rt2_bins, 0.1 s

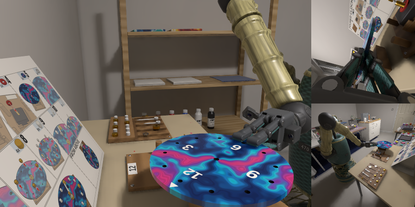R 618 241 95, 90 44 1, 1 0 -100, 8. Camera 889 598 284, -23 -94 -25, -97 24 -2

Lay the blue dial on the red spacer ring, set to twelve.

0 127 116 131 128 128 115 255
